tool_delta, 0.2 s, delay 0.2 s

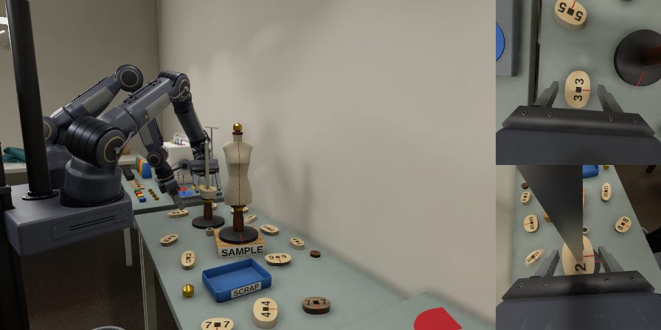R -156 286 1123, 23 76 -61, -93 0 -36, 76. L -296 380 1216, 30 94 16, 47 0 -88, 76. Base. Camera 429, 0 17 99, 100 0 0

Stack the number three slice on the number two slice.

R492500437503499495500 L490499528500500500480
